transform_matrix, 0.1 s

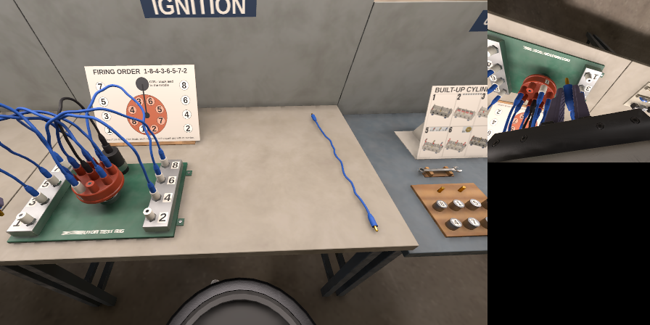R 508 513 245, 27 6 -96, -50 86 -9, 15. Base. Head -2 47. Camera 249 -2 633, 68 -2 -73, -3 -100 0
matrix: -0.824 -0.498 0.270 0.508 -0.502 0.863 0.059 0.513 -0.262 -0.086 -0.961 0.245; gripper: 0.015
base: 0.000 0.000 0.000
head: -0.029 0.821

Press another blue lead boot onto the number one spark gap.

matrix: -0.858 -0.357 0.368 0.509 -0.358 0.931 0.070 0.554 -0.368 -0.071 -0.927 0.232; gripper: 0.000
